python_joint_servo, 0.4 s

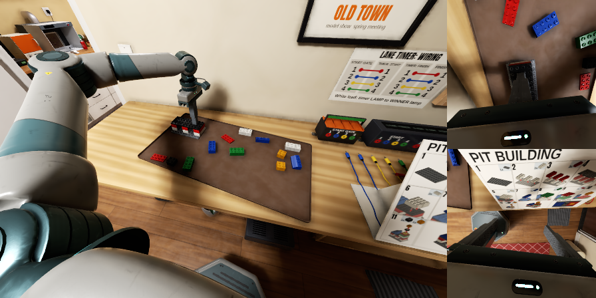R joints -6 119 23 118 -58 89 -145, 413 -438 252, 0 0 -100, 0 -100 0, 128. L joints 106 54 -108 92 99 -85 -51, 631 398 71, 1 0 -100, -100 -5 -1, 0. Torso joints 652. Base. Head 23 46. Camera 123 30 500, 65 28 -71, 39 -92 0
right.servo_j([-0.110, 2.070, 0.400, 2.064, -1.008, 1.556, -2.523])
right.gripper.move(0.128)
left.servo_j([1.850, 0.944, -1.886, 1.600, 1.726, -1.476, -0.897])
left.gripper.move(0.000)
torso.move(0.652)
base.move(0.000, 0.000, 0.000)
head.move(0.403, 0.794)

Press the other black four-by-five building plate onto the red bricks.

right.servo_j([-0.097, 2.066, 0.399, 2.068, -1.006, 1.563, -2.521])
left.servo_j([1.913, 0.940, -1.877, 1.723, 1.765, -1.508, -0.656])
base.move(0.000, 0.000, -0.001)
